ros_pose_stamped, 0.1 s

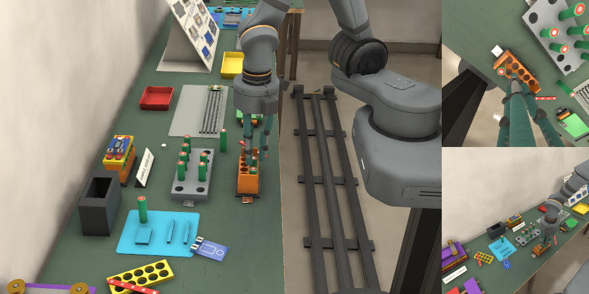R 384 -25 78, 0 0 -100, 100 -1 0, 24. Base. Camera 388 1011 762, 6 -84 -54, -100 -7 0
pose: {position: {x: 0.3839, y: -0.0254, z: 0.0778}, orientation: {x: -0.711, y: -0.703, z: 0.001, w: 0.002}}
gripper: {position: 0.0238}
base: {forward: 0.0000, left: 0.0000, turn_left: 0.000}

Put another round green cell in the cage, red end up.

pose: {position: {x: 0.3838, y: -0.0254, z: 0.0818}, orientation: {x: -0.711, y: -0.703, z: 0.001, w: 0.002}}
gripper: {position: 0.0316}
